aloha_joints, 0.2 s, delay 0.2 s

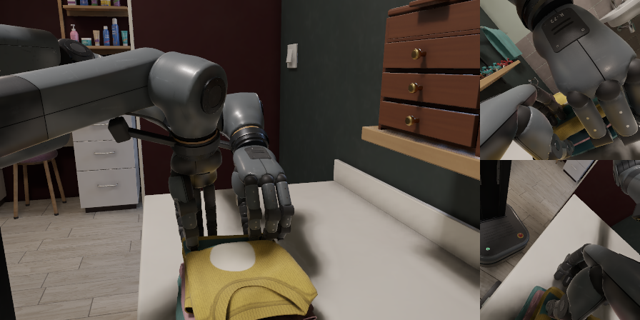R joints 48 64 -44 123 94 -82 -46, 470 -137 70, 13 -23 -96, -29 92 -26, 33, tips 17 22 123, 26 72 124, 6 71 124, -15 71 121. L joints 52 35 -55 105 61 -47 8, 558 -108 70, 6 -27 -96, -42 87 -27, 34, tips 17 -22 123, 26 -72 124, 6 -72 124, -15 -71 121. Torso joints 544. Base. Camera 619 -633 310, -15 96 -24, 99 15 -1
[0.909, 0.605, -0.965, 1.830, 1.058, -0.826, 0.138, 0.35, 0.017, -0.022, 0.123, 0.026, -0.072, 0.124, 0.006, -0.072, 0.124, -0.015, -0.071, 0.121, 0.832, 1.110, -0.762, 2.141, 1.635, -1.430, -0.797, 0.34, 0.017, 0.022, 0.123, 0.026, 0.072, 0.124, 0.006, 0.071, 0.124, -0.015, 0.071, 0.121, 0.544, 0.000, 0.000, 0.000]

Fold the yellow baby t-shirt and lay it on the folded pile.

[0.960, 0.611, -0.976, 1.823, 1.104, -0.924, 0.149, 0.33, 0.017, -0.022, 0.123, 0.026, -0.071, 0.124, 0.006, -0.071, 0.125, -0.015, -0.071, 0.121, 0.795, 1.106, -0.718, 2.123, 1.711, -1.393, -0.842, 0.33, 0.017, 0.023, 0.123, 0.026, 0.072, 0.124, 0.006, 0.070, 0.124, -0.015, 0.071, 0.121, 0.544, 0.000, 0.000, 0.000]
